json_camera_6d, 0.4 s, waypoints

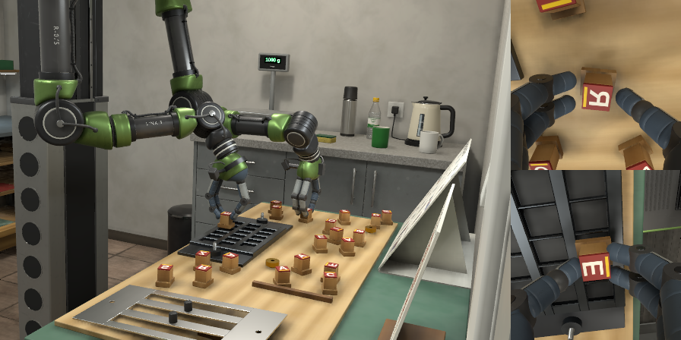R -71 107 1366, -8 97 22, -91 -16 38, 19, tips 0 -19 145, 12 17 146, -12 17 147. L 142 108 1520, -7 98 17, 56 -10 82, 34, tips 0 26 146, 12 -25 147, -12 -25 147. Base. Camera 442, 5 -98 -19
{"right": {"position": [-0.071, 0.107, 1.366], "rotation": [-0.408, 0.171, -0.897, -0.909, -0.163, 0.383], "gripper": 0.019, "thumb": [0.000, -0.019, 0.145], "index": [0.012, 0.017, 0.146], "middle": [-0.012, 0.017, 0.147]}, "left": {"position": [0.142, 0.108, 1.520], "rotation": [-0.827, -0.149, 0.542, 0.558, -0.100, 0.824], "gripper": 0.034, "thumb": [0.000, 0.026, 0.146], "index": [0.012, -0.025, 0.147], "middle": [-0.012, -0.025, 0.147]}, "base": [0.000, 0.000, 0.000]}

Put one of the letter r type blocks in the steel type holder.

{"right": {"position": [-0.071, 0.117, 1.367], "rotation": [-0.408, 0.175, -0.896, -0.910, -0.156, 0.384], "gripper": 0.004, "thumb": [0.000, -0.006, 0.141], "index": [0.012, 0.007, 0.143], "middle": [-0.012, 0.007, 0.143]}, "left": {"position": [0.142, 0.107, 1.519], "rotation": [-0.827, -0.148, 0.542, 0.558, -0.100, 0.824], "gripper": 0.034, "thumb": [0.000, 0.027, 0.146], "index": [0.012, -0.025, 0.147], "middle": [-0.012, -0.025, 0.147]}, "base": [0.000, 0.000, 0.000]}
